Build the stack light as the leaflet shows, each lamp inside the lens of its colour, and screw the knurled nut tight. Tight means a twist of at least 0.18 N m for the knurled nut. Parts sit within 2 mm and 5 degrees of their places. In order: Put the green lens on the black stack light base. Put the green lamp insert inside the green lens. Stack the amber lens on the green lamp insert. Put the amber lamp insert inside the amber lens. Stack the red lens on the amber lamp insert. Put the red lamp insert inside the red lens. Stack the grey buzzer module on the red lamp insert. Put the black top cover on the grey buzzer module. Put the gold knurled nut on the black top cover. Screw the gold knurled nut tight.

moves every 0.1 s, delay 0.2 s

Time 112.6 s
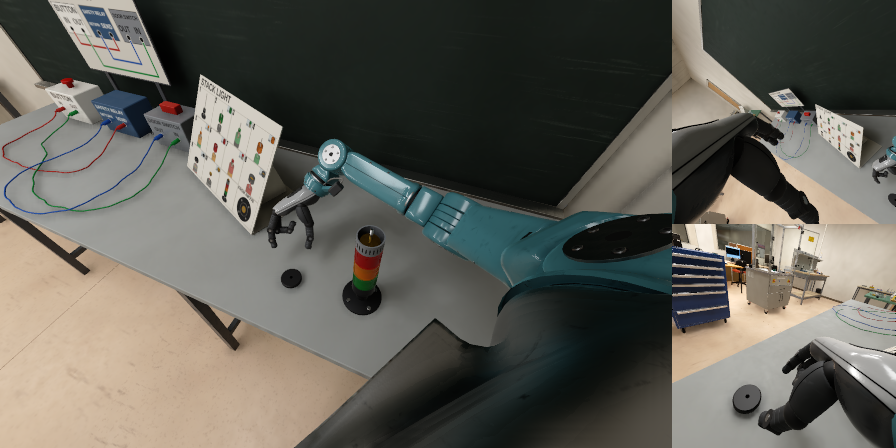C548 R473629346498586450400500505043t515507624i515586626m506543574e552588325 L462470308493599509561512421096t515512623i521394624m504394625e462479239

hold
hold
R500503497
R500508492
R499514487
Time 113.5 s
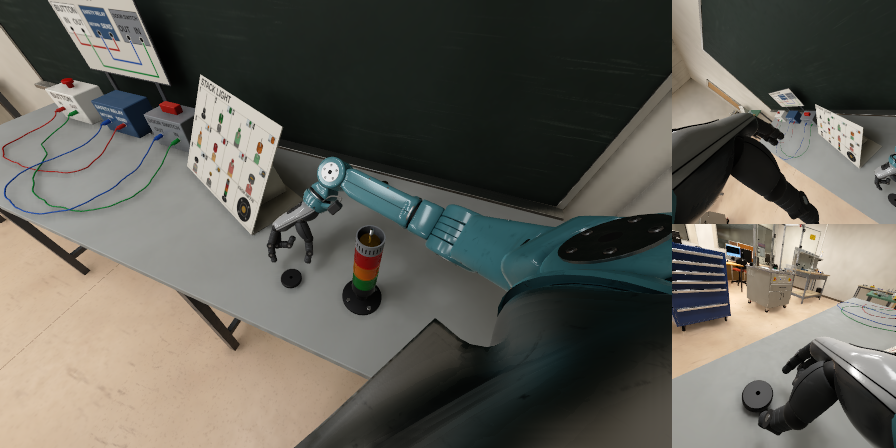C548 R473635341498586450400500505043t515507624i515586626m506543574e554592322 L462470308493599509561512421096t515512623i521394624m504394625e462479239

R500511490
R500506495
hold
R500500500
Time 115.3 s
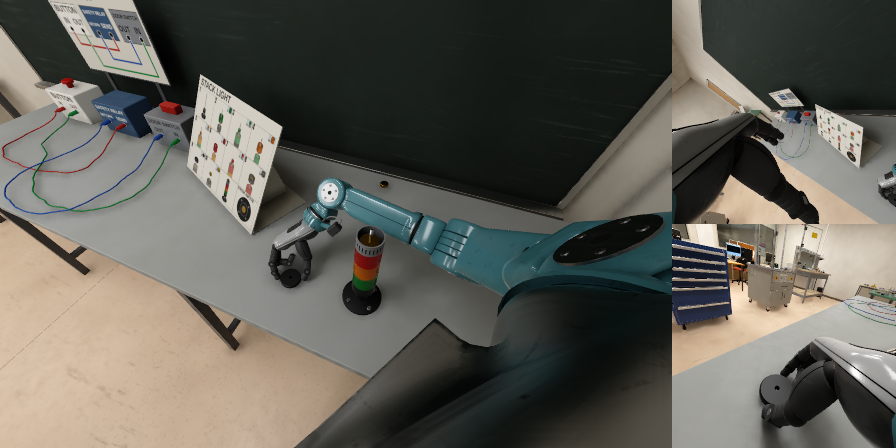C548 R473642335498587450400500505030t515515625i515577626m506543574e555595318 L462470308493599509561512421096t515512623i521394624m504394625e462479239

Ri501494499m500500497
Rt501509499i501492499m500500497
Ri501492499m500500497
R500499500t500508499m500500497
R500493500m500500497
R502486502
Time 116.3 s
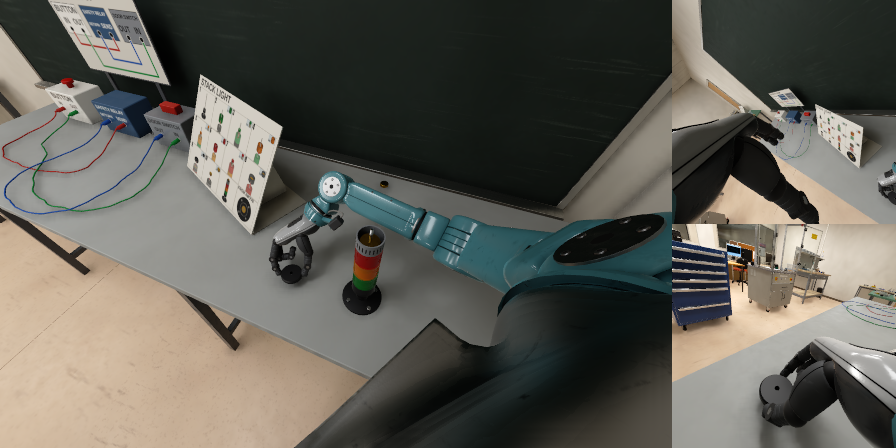C548 R475637336498587450400500505029t515516624i515576626m506544567e557593320 L462470308493599509561512421096t515512623i521394624m504394625e462479239

R524465521500500500500
R512452506500502500500
R503446493500503500500
R501446485499503500500e517484507
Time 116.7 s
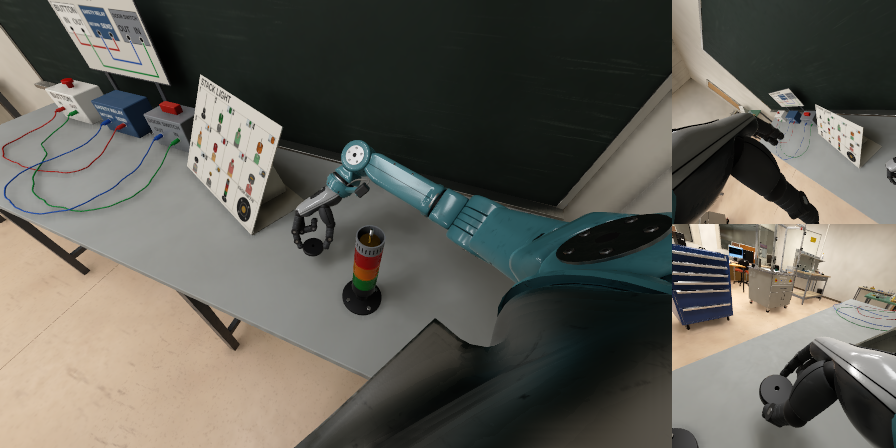C548 R487623348498587450400500504029t515516624i515576626m506545564e565585325 L462470308493599509561512421096t515512623i521394624m504394625e462479239

R503447480499503500500
R508449477
R516452475499501500500
R524456475
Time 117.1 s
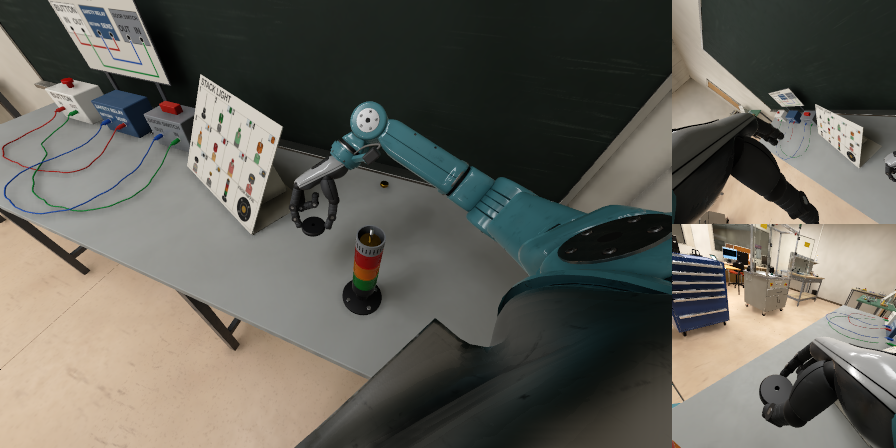C548 R489600341496587451400500508029t515516624i515576626m506545564e573578327 L462470308493599509561512421096t515512623i521394624m504394625e464479239

R532462476
R538468476499499500500
R541478477499498500500
R539488480
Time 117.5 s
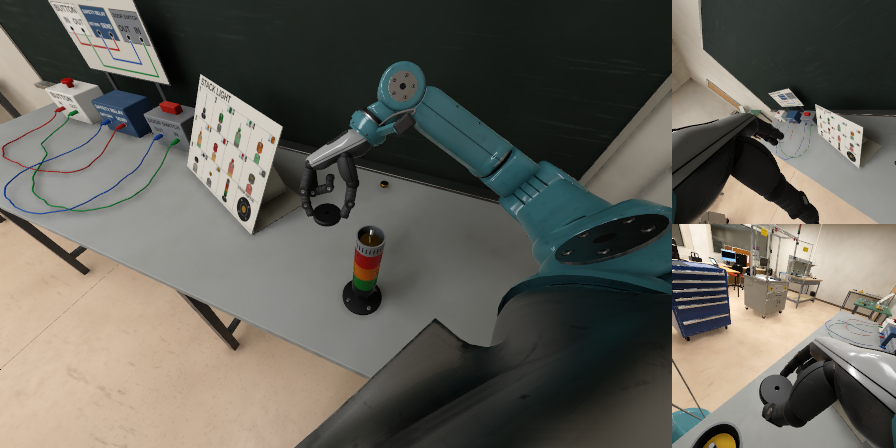C548 R498583332495587451400500509029t515516624i515576626m506545564e582572326 L462470308493599509561512421096t515512623i521394624m504394625e464479239

R527500487499498500500
R515508494
R506508499
hold
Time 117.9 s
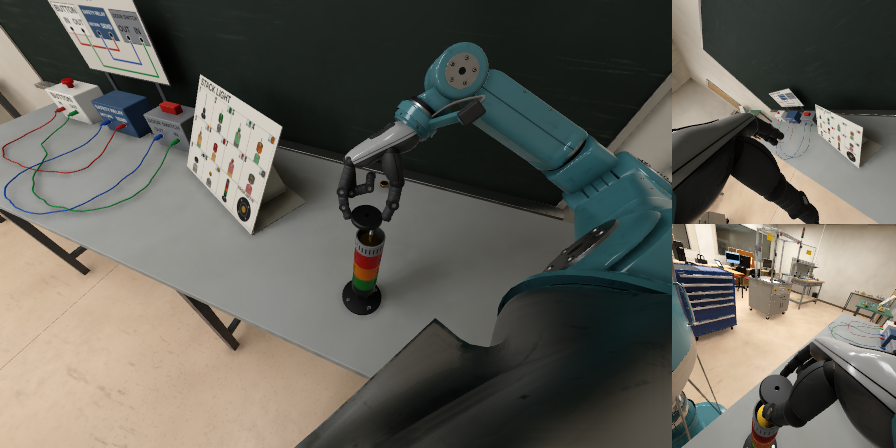C548 R513578324496587451400500507029t515516624i515576626m506545564e598564319 L462470308493599509561512421096t515512623i521394624m504394625e463479239

hold
hold
R500504500
R500507500
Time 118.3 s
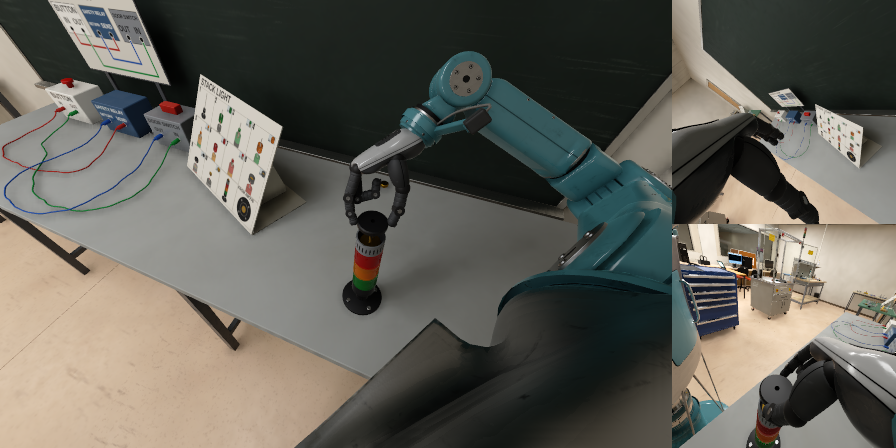C548 R514580323496586450400500507029t515516624i515576626m506545564e598566317 L462470308493599509561512421096t515512623i521394624m504394625e464479239

R501509500
R500510500
R499510501
R498510501
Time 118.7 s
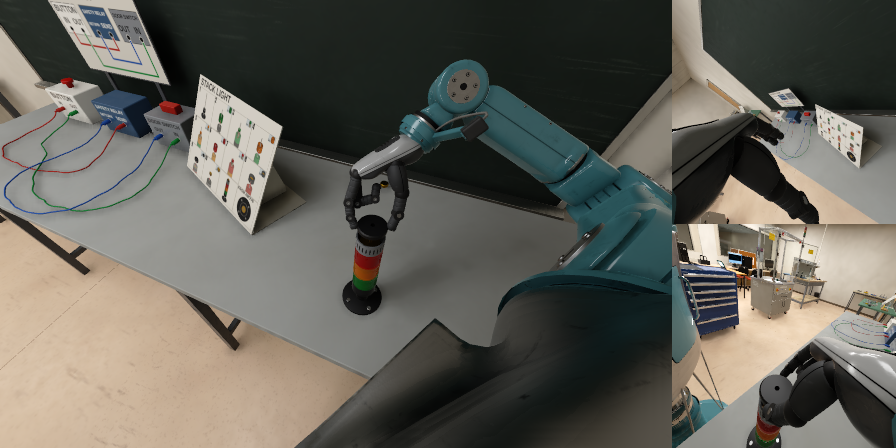C548 R515583323496586450400500507029t515516624i515576626m506545564e599568316 L462470308493599509561512421096t515512623i521394624m504394625e464479239

R498509500
R498507500
R500505498
R502503496
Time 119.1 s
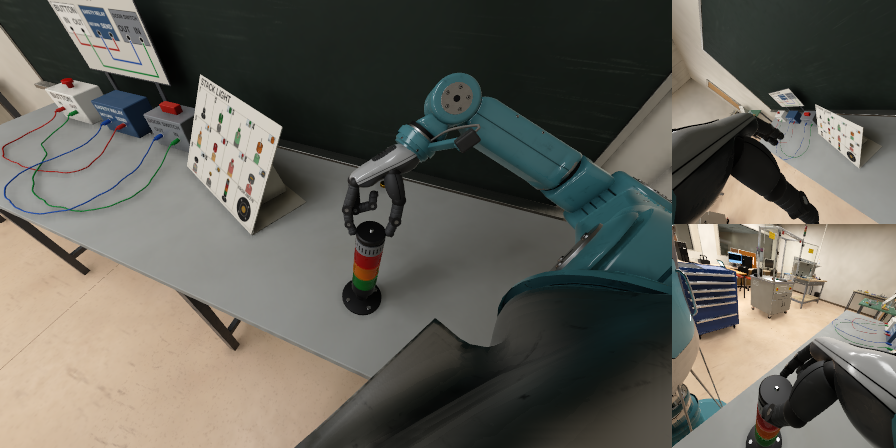C548 R514586324497586450400500507030t515515624i515575626m506545564e598569315 L462470308493599509561512421096t515512623i521394624m504394625e463479239

R504501499
R505501502t502509500i500494499
R502501504
R498501504
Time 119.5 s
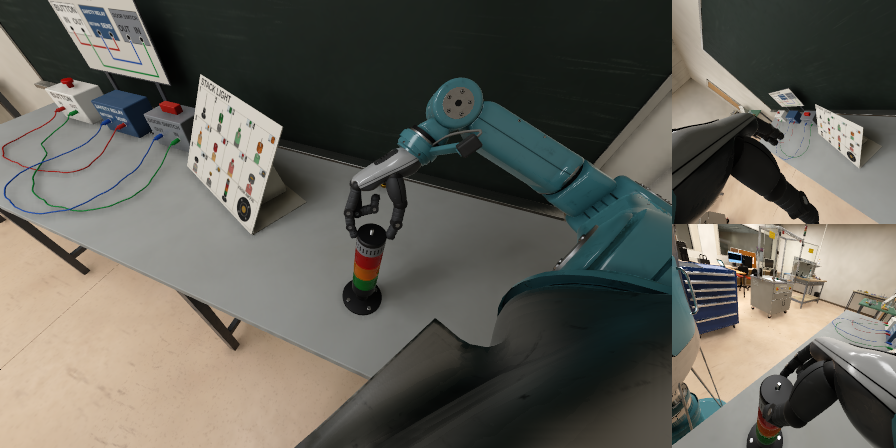C548 R515587323496586450400500507029t514516624i515576626m506545564e599570314 L462470308493599509561512421096t515512623i521394624m504394625e464479239

R496500502
R495500499t499507499i501491499
R498501498
R502501499
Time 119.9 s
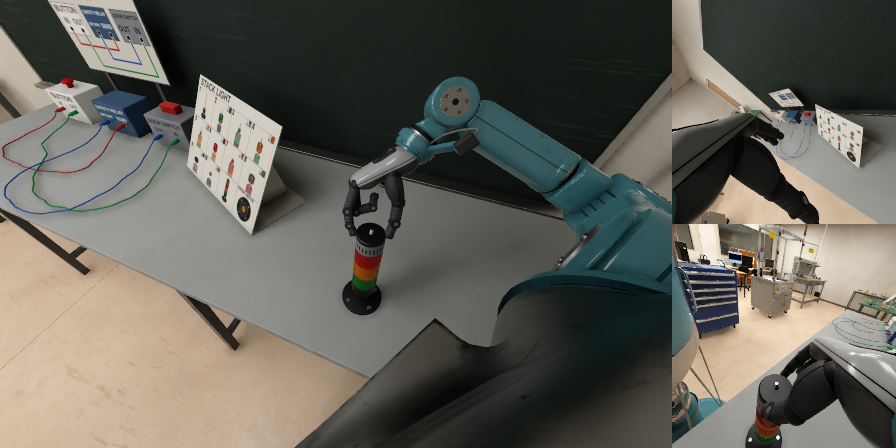C548 R514588324497586450400500506029t517516625i515575625m506545564e598570315 L462470308493599509561512421096t515512623i521394624m504394625e463479239

hold
hold
hold
Rt499504500i500497500
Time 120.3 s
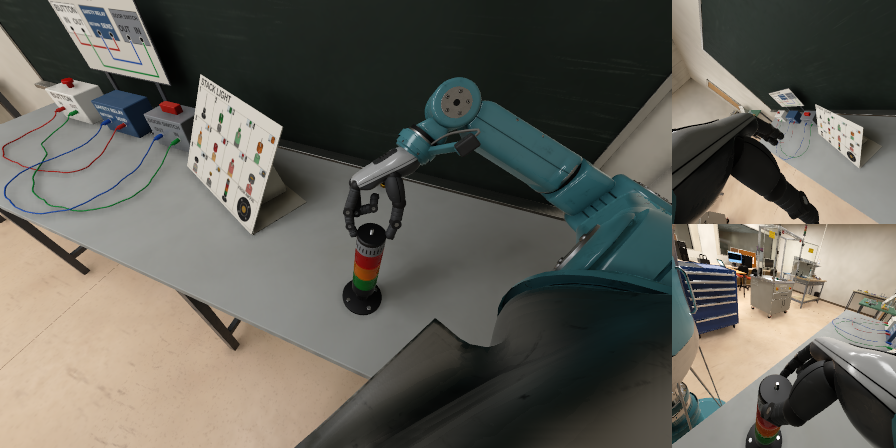C548 R515588324496586450400500507030t516515625i515576626m506545564e599570314 L462470308493599509561512421096t515512623i521394624m504394625e464479239

R500500500t500499500i500499500
R500499500i500501500
Rt500498500i500501500
R500499505t500498500i500502500
R501498513t500497500i500503500
R502494525t500493500i500509500m500499504
R503492536501501500500t499494500m500500506
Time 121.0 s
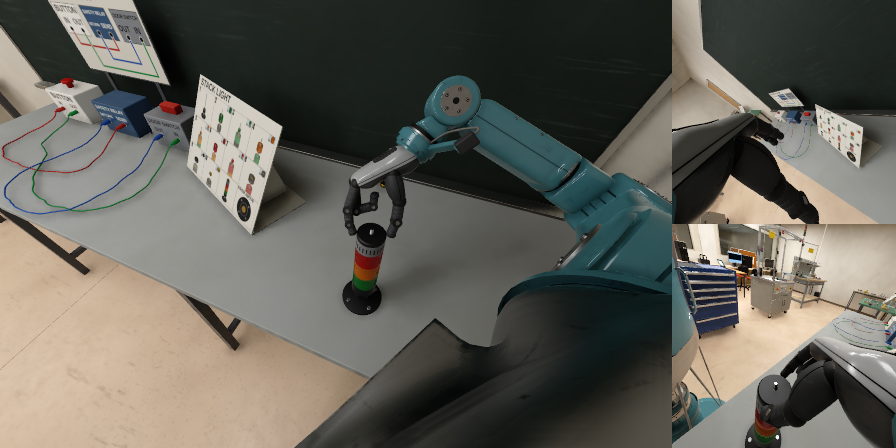C548 R515587326496586450400500507034t516512625i515578626m506545564e598569315 L462470308493599509561512421096t515512623i521394624m504394625e464479239

R507496544503504500500t499496500m500500506
R512503547504509499500m500500506
R516511546506513499500
R518517543508516498500
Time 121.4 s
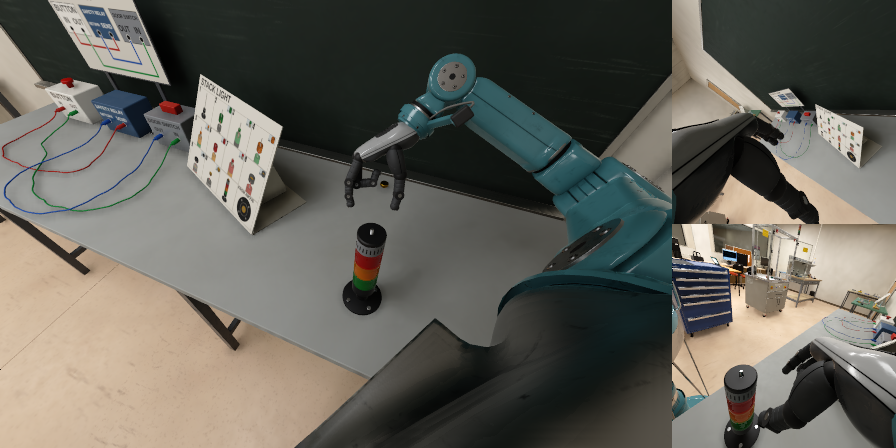C548 R517585341495588452401500511043t515507625i515586626m506544570e595567320 L462470308493599509561512421096t515512623i521394624m504394625e464479239

R519521541509517497500m500500501
R519522541509517497500m500500501
R519523542509516497500
R518524542509516496500
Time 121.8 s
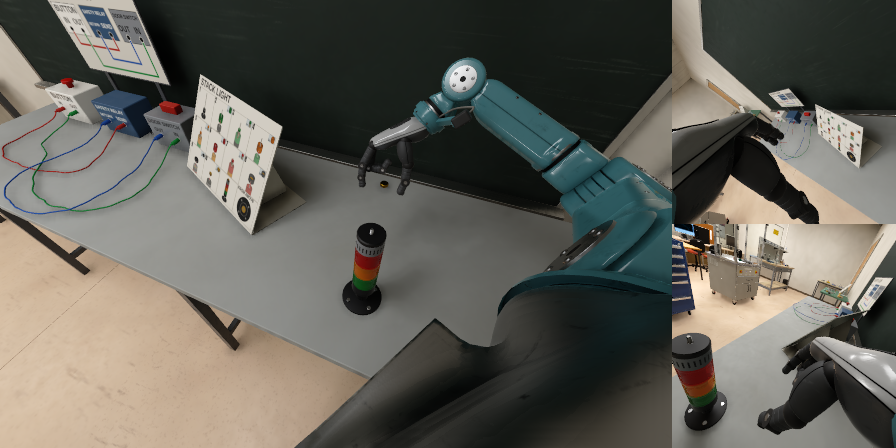C548 R524593360487592463406500533043t515507625i515586626m506544574e597566318 L462470308493599509561512421096t515512623i521394624m504394625e463479239

R517525542508517495500
R517524542508517495500
R517524542508517495500
R517523543508517494500
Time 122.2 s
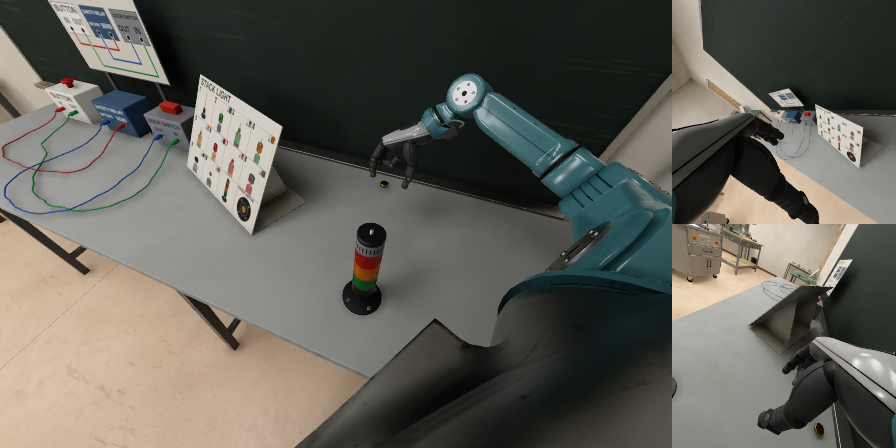C548 R532603378486596477416501555043t515507625i515586626m506544574e597567318 L462470308493599509561512421096t515512623i521394624m504394625e464479239

R517523543508517494500
R516522543507517494500
R515523542506517493500
R514523542506517493500
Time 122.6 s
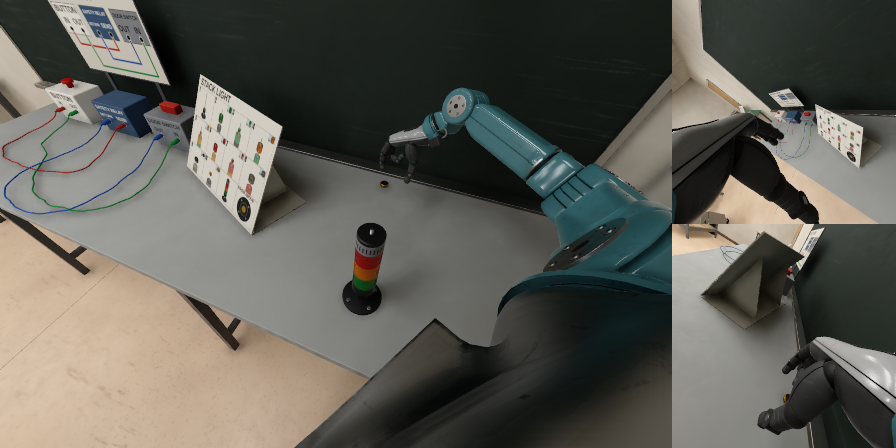C548 R541614399490599491434501575043t515507625i515586626m506544574e591571321 L462470308493599509561512421096t515512623i521394624m504394625e464479239

R511525538506515493500
R506525532505512494500
R501521521503508496500
R497515510502504498500
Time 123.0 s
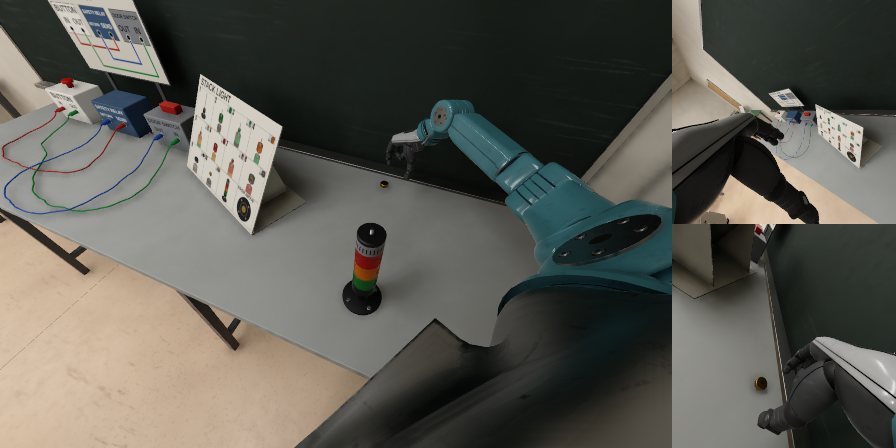C548 R546624415499600498452501588043t515507625i515586626m506544574e579574327 L462470308493599509561512421096t515512623i521394624m504394625e464479239

R497508503
hold
hold
hold
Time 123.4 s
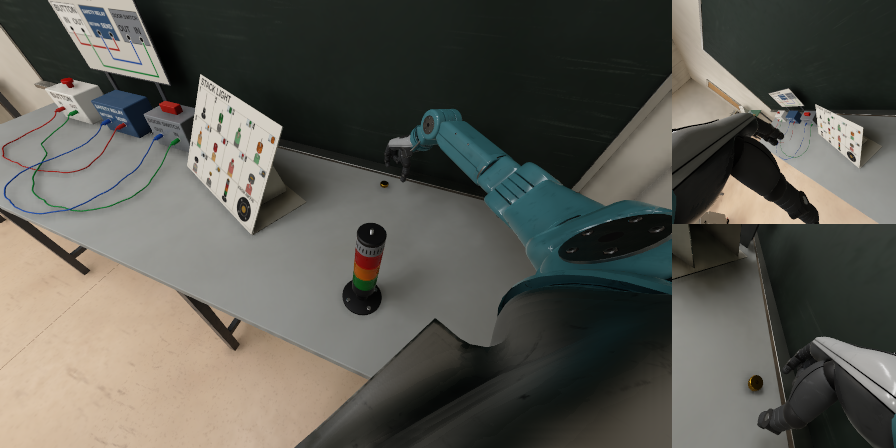C548 R545628418500600500455500589043t515507625i515586626m506544574e575575328 L462470308493599509561512421096t515512623i521394624m504394625e464479239

Ri501502500m500500501
Rt500496500i502506500m499501511
Rt500489500i505513500m498510532
Rt500484499i506514500m499539547
Rt500485498i506513498m501559538
Ri505508498m502546519
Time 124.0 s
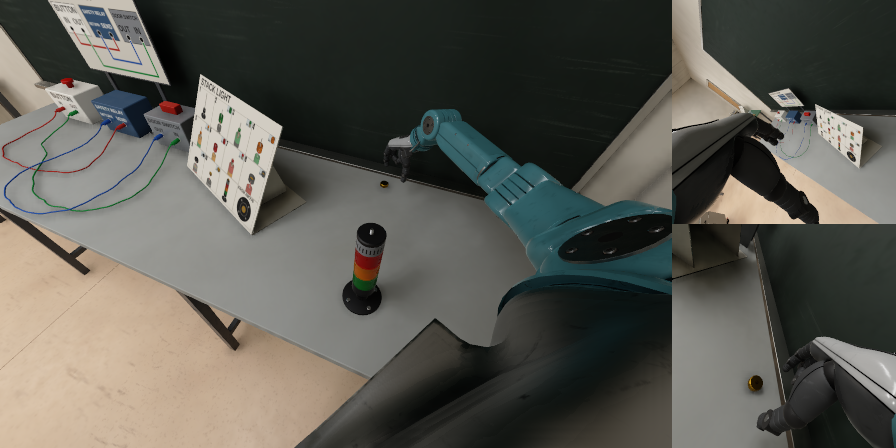C548 R545628418500600500455500589056t515500625i518595626m505547596e576575328 L462470308493599509561512421096t515512623i521394624m504394625e464479239

Rm502527502
Rm501512500
hold
hold
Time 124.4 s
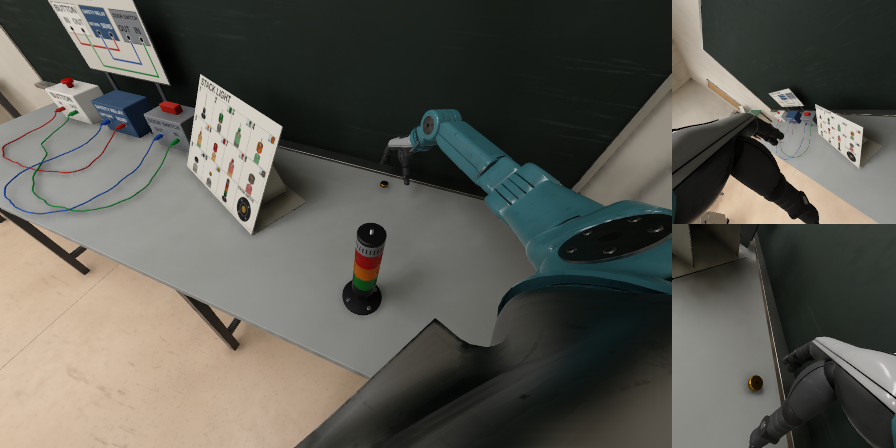C548 R545628418500600500455500589096t515489623i523602625m506599625e576575328 L462470308493599509561512421096t515512623i521394624m504394625e464479239

Ri500503499
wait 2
R499501501t500503501i500501500
R498504501t500510502i500494501m500494500
R496508501t500516502i500488501m500488500
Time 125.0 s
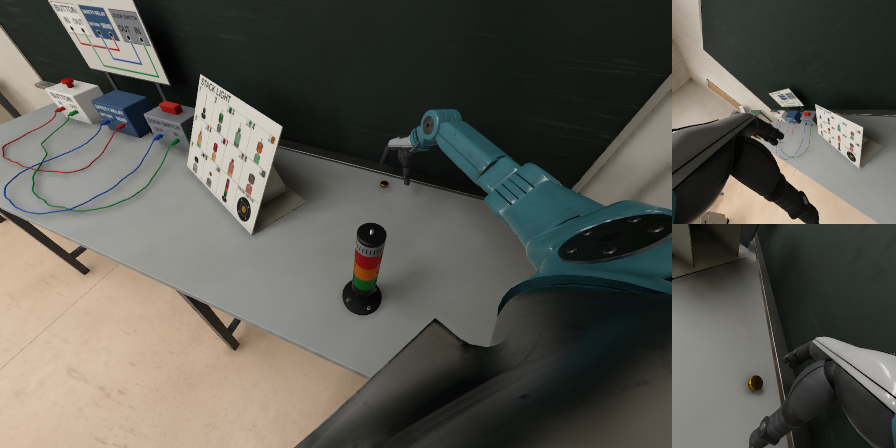C548 R545628418500600500455500589096t515488623i524604625m507606626e576575328 L462470308493599509561512421096t515512623i521394624m504394625e464479239

R493514502t500513501i500488500
R490519502t500509499i500491499m500489499
R490521502t500507499i500491499m500488500
R491520502t500509499i500488500m500488500
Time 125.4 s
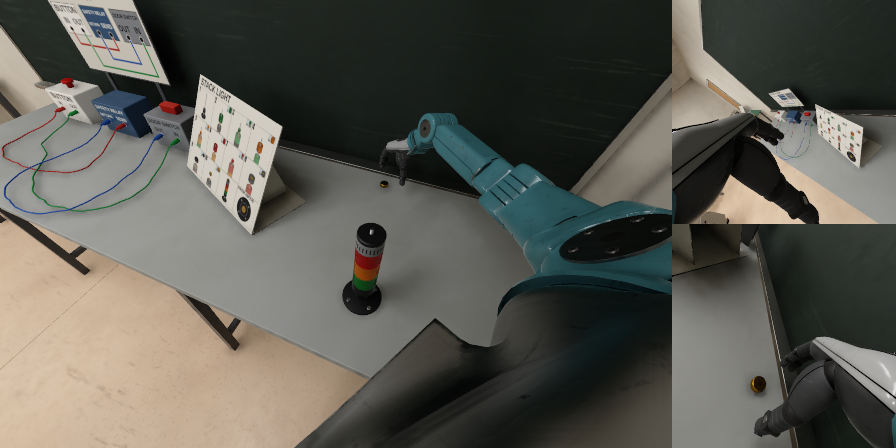C548 R543633419500600500455500589075t515503625i524592626m507595625e571577329 L462470308493599509561512421096t515512623i521394624m504394625e464479239

R493516501t500512500i500487500m500488500
R494510501t500512500i500489500m500488500
R497505501t500502500i500499500m500499500
Rt500505500i500498500m500498500
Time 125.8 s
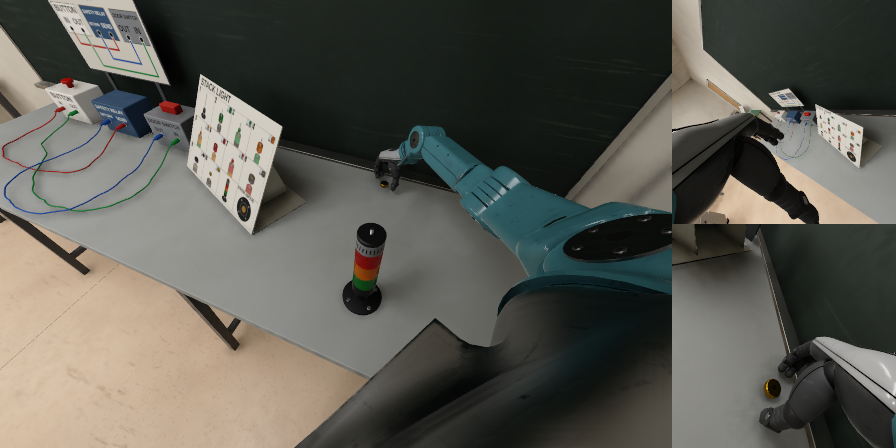C548 R539640419500600500455500589051t515514624i524578625m507581625e565578330 L462470308493599509561512421096t515512623i521394624m504394625e464479239

Rt500501500i500498500m500496500
Rt500503500m500495500
Rt500501500i500499500m500499500
Rt500505500i500498500m500499500
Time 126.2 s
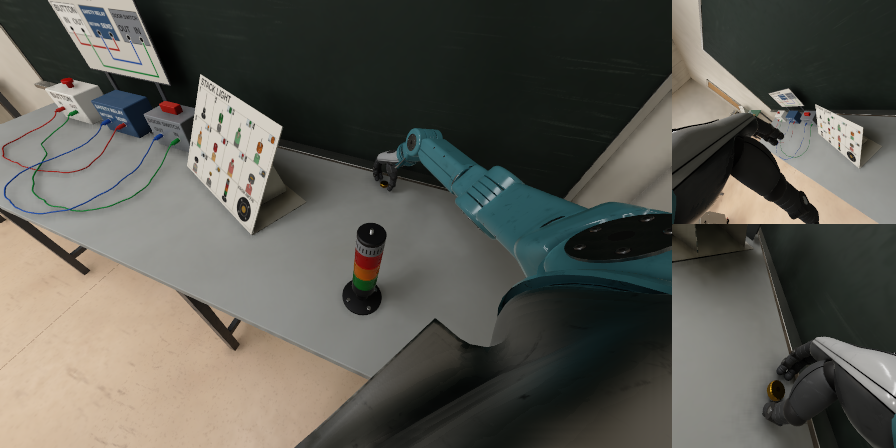C548 R539641419500600500455500589042t515519624i524575625m507576625e565578330 L462470308493599509561512421096t515512623i521394624m504394625e464479239

Rt500504500i500495500m500495500
Rt500504500m500495500
Rt500504500i500495500m500495500
Rt500504500i500495500m500495500
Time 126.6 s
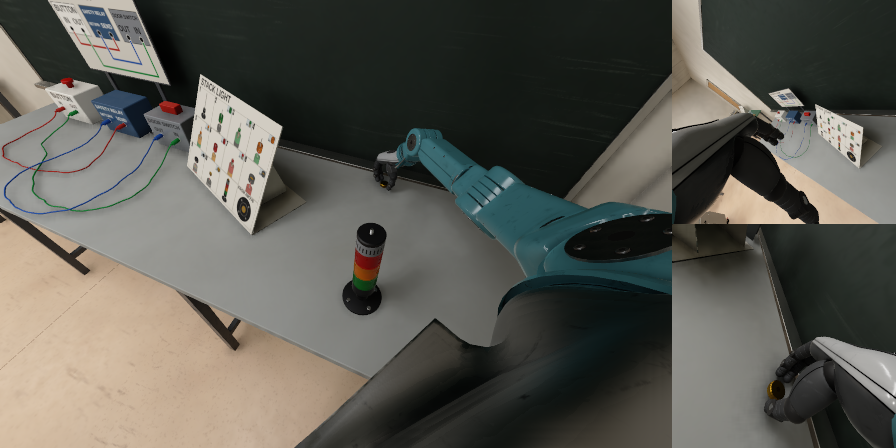C548 R539641419500600500455500589033t515523624i524570625m507571625e565578330 L462470308493599509561512421096t515512623i521394624m504394625e464479239

Rt500504500i500495500m500495500
Rt500504500i500495500m500495500
Rt500505500i500495500m500495500
Rt499500500i500495500m500495500
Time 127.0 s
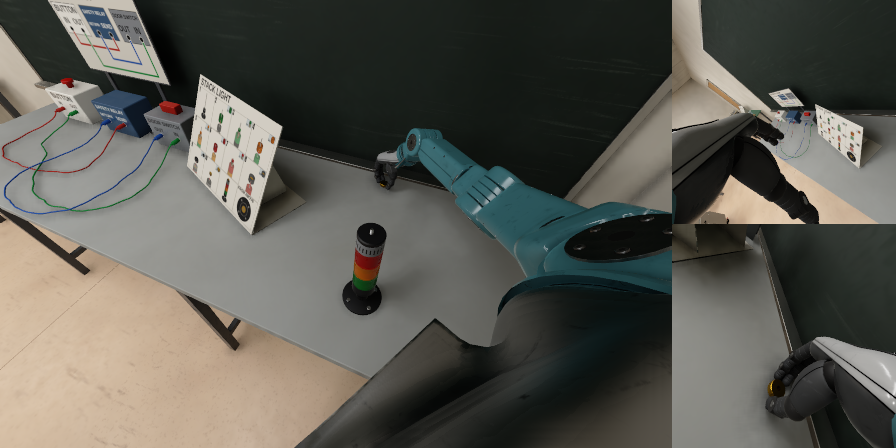C548 R539641419500600500455500589023t515527625i524564625m507565625e565578330 L462470308493599509561512421096t515512623i521394624m504394625e464479239

Rt500499500i500500499m500495500
Rt500504499i500498499m500499499
Rt501510498i499498499m500499499
Rt501508498m500500499
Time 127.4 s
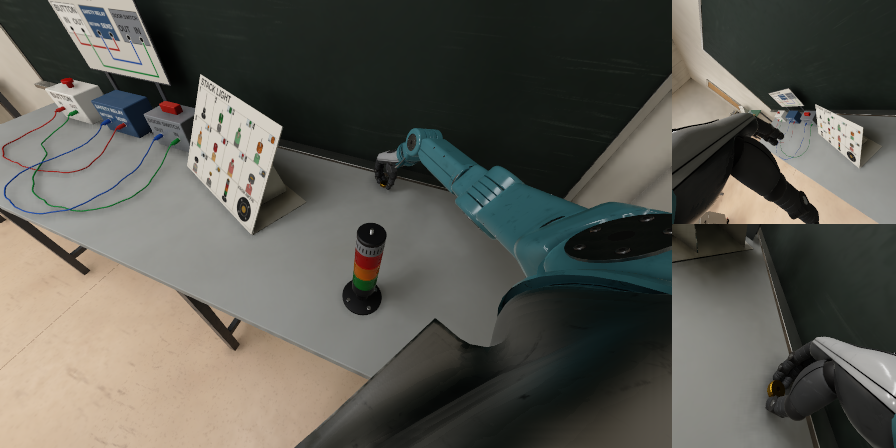C548 R539641419500600500455500589021t515526625i524563625m507561626e565578330 L462470308493599509561512421096t515512623i521394624m504394625e464479239

Rt501506499
R500499500i500496499m500498499
R500494500
R499488498
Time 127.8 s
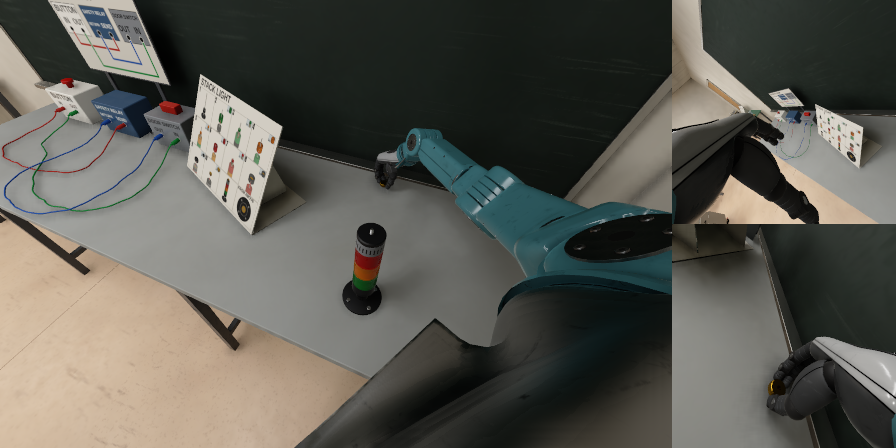C548 R539641419500600500455500589020t515528624i524563625m507563625e565578330 L462470308493599509561512421096t515512623i521394624m504394625e464479239

R492482491500495500500
R485479481500490500500t501506499
R477485470500486501500i499496499
R473493462500483501500t501507498m499497499
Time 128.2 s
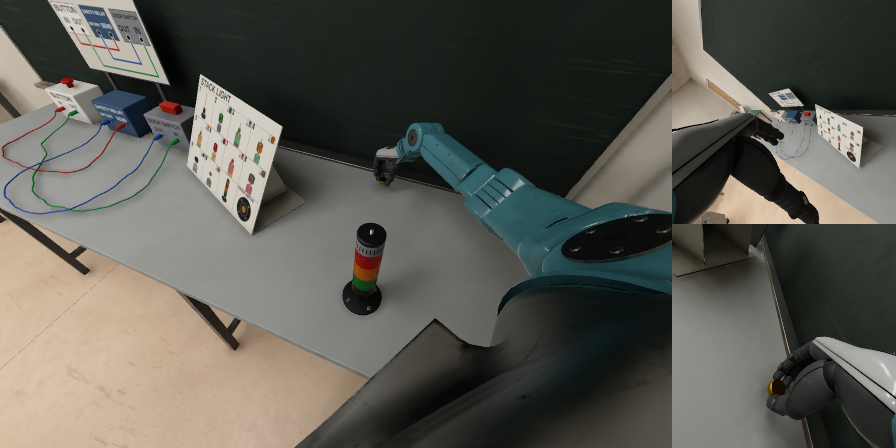C548 R537636417500600500451500587020t515528625i524563625m507563625e569578329 L462470308493599509561512421096t515512623i521394624m504394625e464479239

R473497458499481500500
R475498455499480500500
R476498454499481500500i499495499e520498489
R478499454499481500500
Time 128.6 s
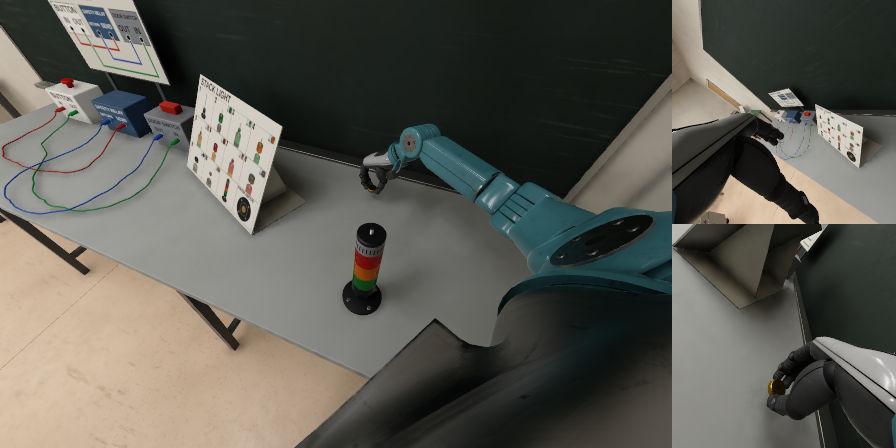C548 R526632401501600501431500572019t515529624i524563625m506562625e578580323 L462470308493599509561512421096t515512623i521394624m504394625e464479239

R481500458499482501500
R484502463499484501500
R488502473499488500500
R493501483500493500500
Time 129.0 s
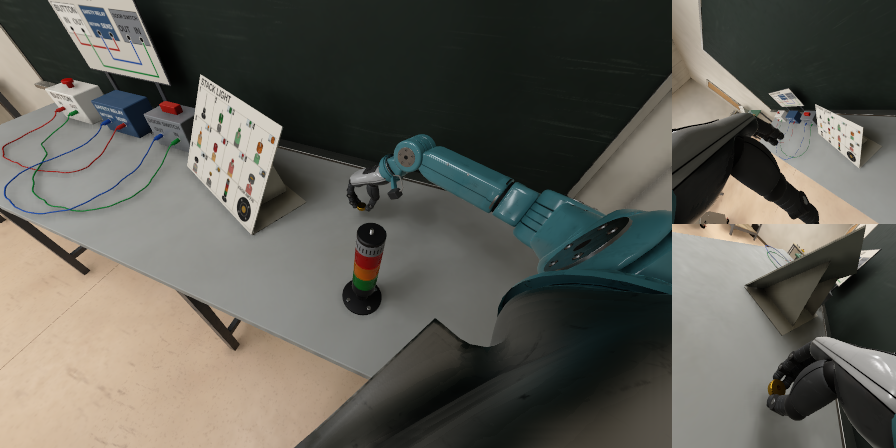C548 R516632380500600500413500549019t515528624i524563626m506562625e587580318 L462470308493599509561512421096t515512623i521394624m504394625e463479239

R497501492
hold
hold
R499499500499499500500
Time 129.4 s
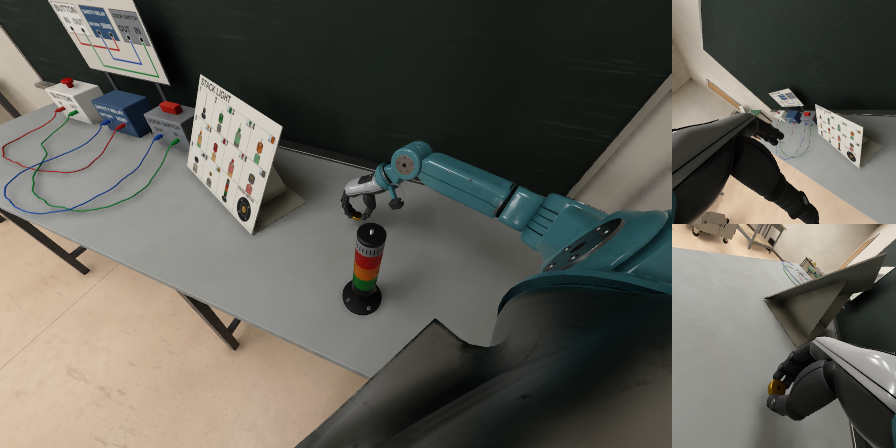C548 R514632376500600501410500544019t515528624i524563626m506562625e588580317 L462470308493599509561512421096t515512623i521394624m504394625e463479239

R499497500 L500498500e500498500
R500494501500500500500e499494499 L501494499e501494499
R501489500e500490498 L501489499e503489498
R500485500e500486498 L501485499e505485497
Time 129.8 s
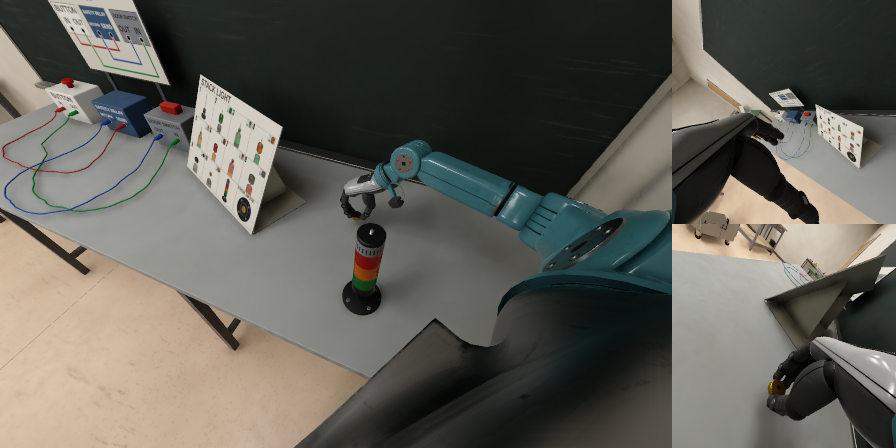C548 R514632376500600500410500543019t515528624i524563626m506562625e587580317 L462470308493599509561512421096t515512623i521394624m504394625e463479239

R500481500e499482499 L500481499e505481496
R500477500e499479498 L502476497501500501500e506478495
R500474500e500477499 L504470494502500501500e509477494
R500471500e500476499 L507465492502500501500e510476492
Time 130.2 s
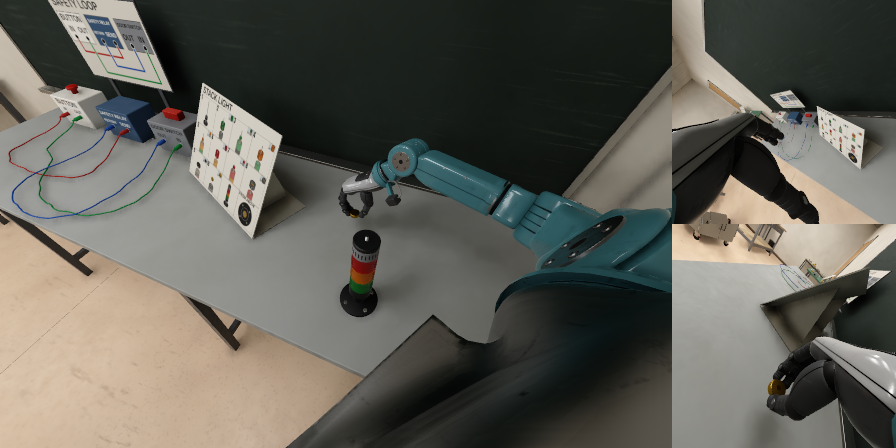C548 R513632378500600500410500543019t515528624i524563626m506562625e585580319 L461470309492599510561512422096t515512623i521394624m504394625e464479239

R500473500e500477499 L506467492e507475492
R500475500e500477499 L505470494500500501500e505476493
R499478500e500478498 L504472496e504476494
R500477500e500478498 L505471496500499500500e504476494
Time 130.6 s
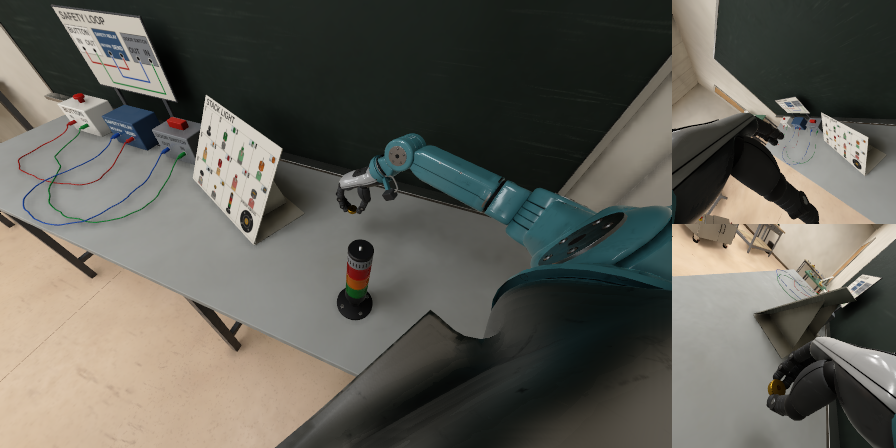C548 R511631380500600500410500543019t515528624i524563626m506562625e583582321 L461467308491599513560516422096t515512623i521394624m504394625e465480239

R500477500e500478498 L505471495500499500500e504476494
R500476500e500478499 L505471495e504476495
R500477500e500478499 L504472496499500501500e503476495
R500477500e500478499 L504473497e503476496
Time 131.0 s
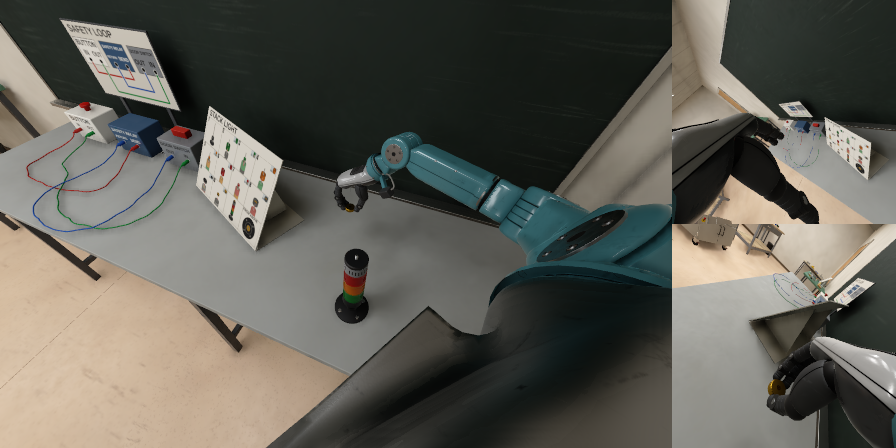C548 R510631382500600500410500543019t515528624i524563626m506562625e581582322 L462465307490598515560518422096t515512623i521394624m504394625e466480238

R500477500e500478499 L503473497e503477496
R500477500e500478499 L503473497499499500500e503477496
R500477500e500478499 L503473498e502477496
R500477500e500478499 L503473498499499501500e502477497
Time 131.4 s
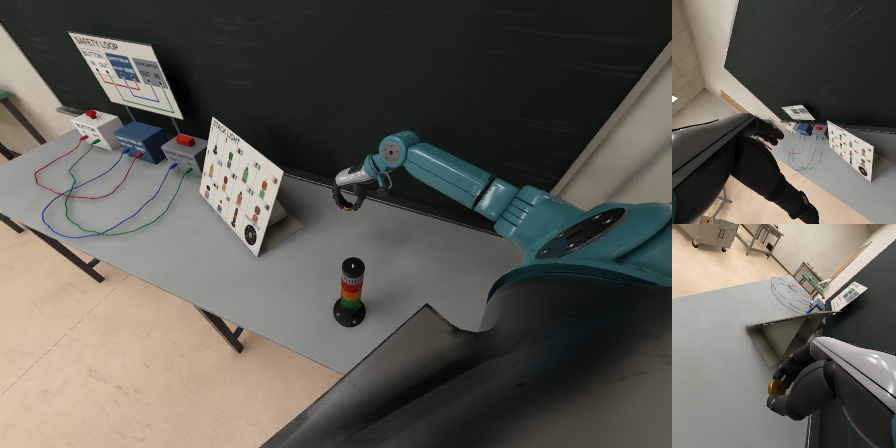C548 R509631383500600500410500543019t515528624i524563626m506562625e580582323 L462464307489598516560519422096t515512623i521394624m504394625e466479238

R500477500t501506499i499495498m501499500e500478499 L503473498e502477497
R500478500e500478499 L503474498499500500500e502477497
R500477500e500477500 L503474499e502477497
R499477500e500477500 L502474499e501477497
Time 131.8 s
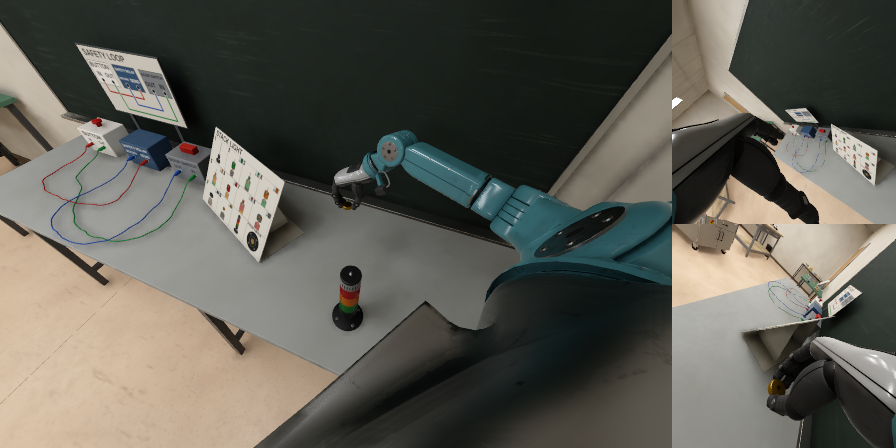C548 R508631384500600500410500543020t515528624i524562625m507563625e578581323 L462463306488598517560520422096t515512623i521394624m504394625e466478237

R500477500e500478499 L502474499499499500500e501477498
R500477500e500478499 L502474499e501477498
R500476500e500477500 L502473499e501477498
R500477500e500477500 L502474499e501477498
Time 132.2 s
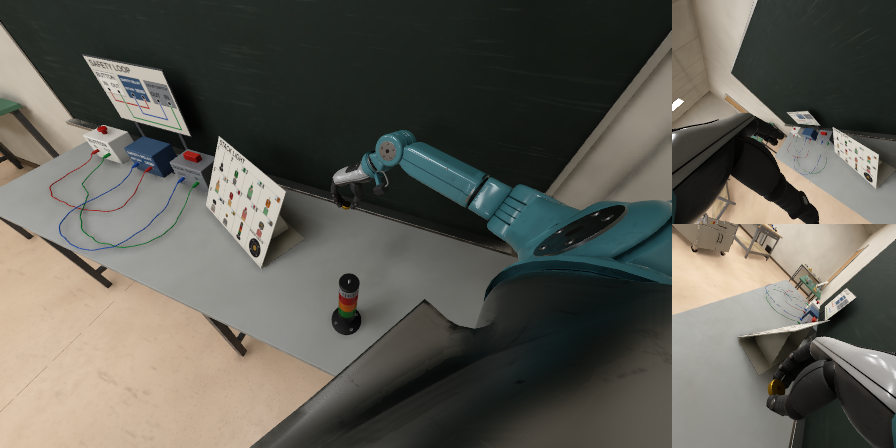C548 R507631385500600500410500543020t515528624i524562625m507563625e578583324 L463463306488598517560521422096t515512623i521394624m504394625e466479237

R500500500e499497499 L500500500500500500500e499496501
Re500510500 Le500510501
hold
hold
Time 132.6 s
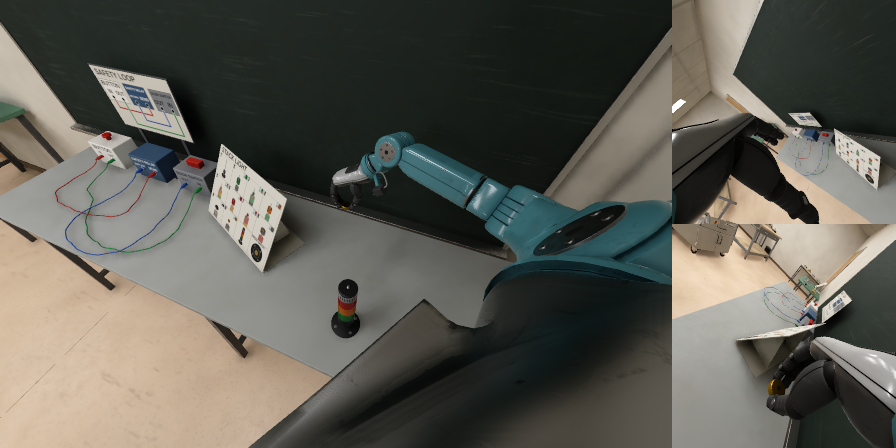C548 R507633385500600500410500543020t515528624i524562625m507563625e577581324 L463464307488598517560520422096t515512623i521394624m504394625e466476238

hold
R500499498
R503498496500498500500
R507497492500495500500
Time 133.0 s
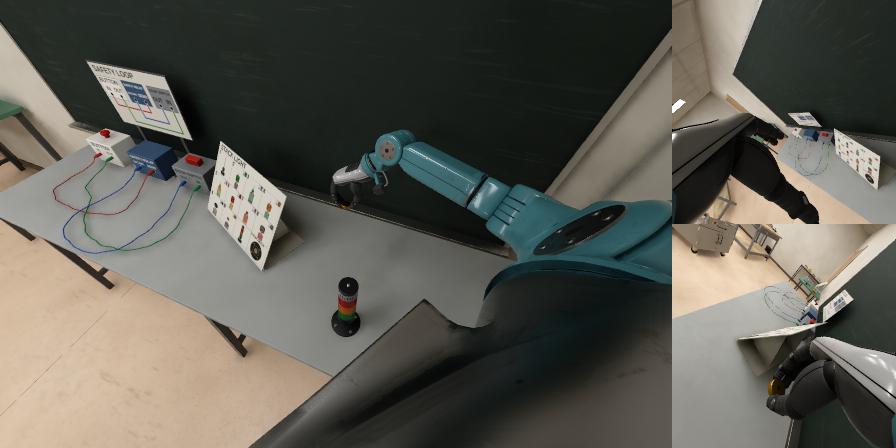C548 R507631385500600500410500543020t515528624i524562625m507563626e577582324 L463463306488598517560521423096t515512623i521394624m504394625e467478237

R513495482500491500500
R518494472500487500500
R519496465500483500500
R518499461499481500500
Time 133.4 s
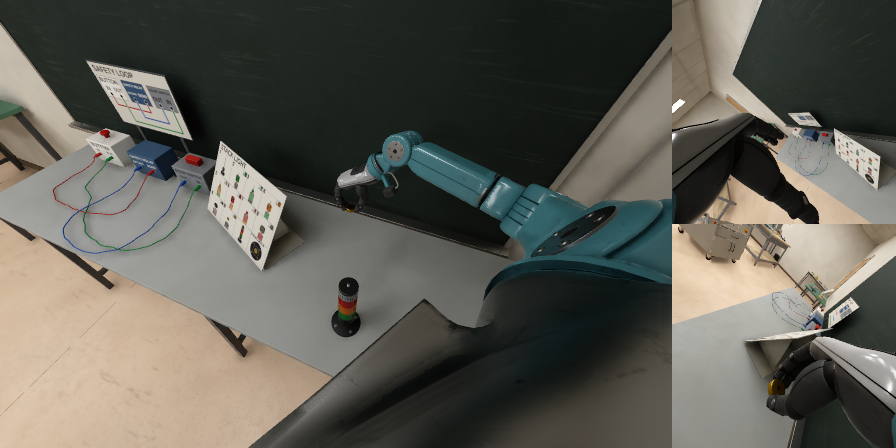C548 R511630379500600500406500534020t515528624i524562625m507563626e582580322 L463463306488598517560521422096t515512623i521394624m504394625e467478237

R514504458499481500500
R509509457499481500500
R501514455499481500500
R494516453499480500500
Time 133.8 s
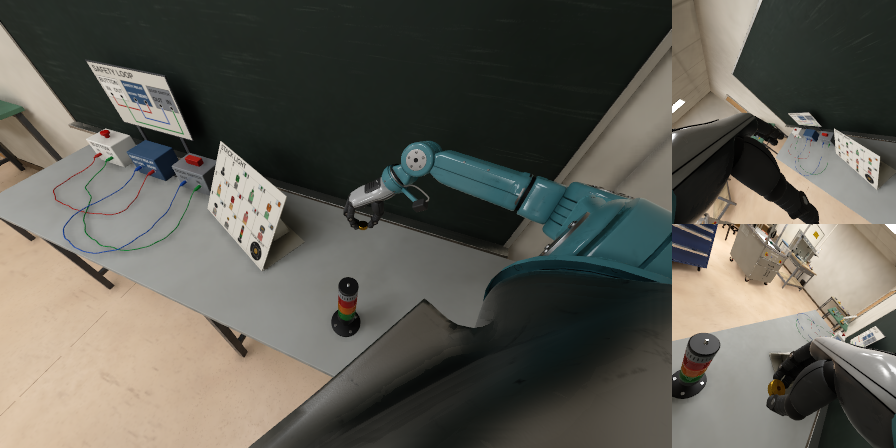C548 R518631360500600501400500505020t515528624i524562625m507563625e595573316 L463463306488598517560521422096t515512623i521394624m504394625e467478237

R486514453500480500500
R482509456500481500500
R480506462499483500500
R481506468499485500500
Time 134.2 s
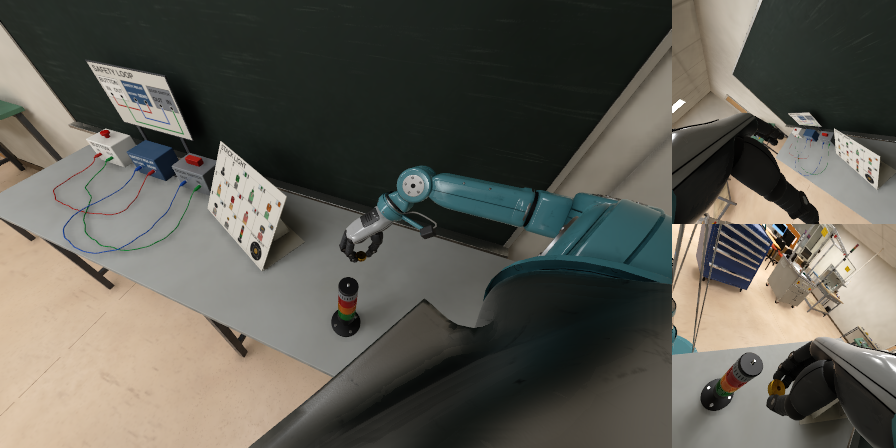C548 R513637341500600501403500476020t515528624i524562625m507563625e596576313 L463463306488598517560521423096t515512623i521394624m504394625e467478237

R487509480500490500500
R494511491
R499508498499499500500
hold
